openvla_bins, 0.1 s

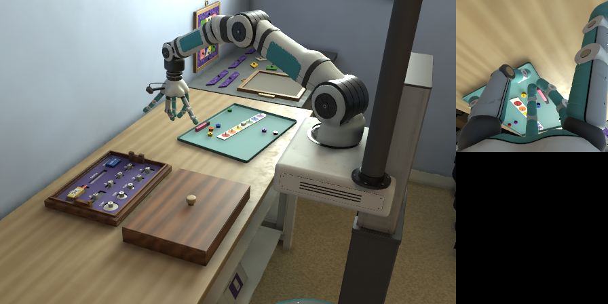R -203 -140 1842, -4 88 47, 43 -41 80, 17, tips 0 -17 146, 110 -35 132, 10 13 146, -10 14 146, -111 -36 131. Base. Camera 866, 4 -88 -48

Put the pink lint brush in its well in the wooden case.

138 127 139 130 97 112 34 128 128 128 128 128 128 128 128 128 128 128 128 128 128 128 128 128 128
